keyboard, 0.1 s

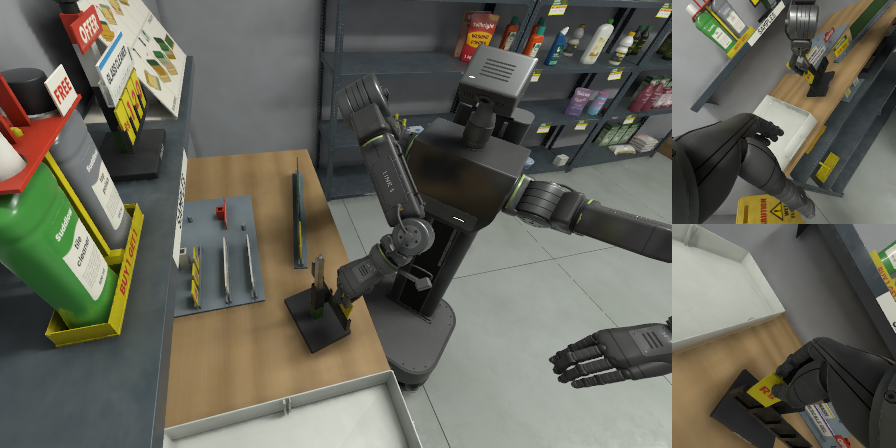R 69 591 377, -15 98 12, -88 -8 -48, 0, tips 13 33 104, 20 45 106, 6 45 105, -8 36 47, -18 35 43. L 415 461 201, 0 100 -1, 100 0 -4, 81, tips 13 10 103, 18 -89 104, 3 -90 105, -11 -90 102, -24 -88 86. Base. Camera 1609, 5 70 72, 100 -7 0

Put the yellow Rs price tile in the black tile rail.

R> f1 k1 q1 l1
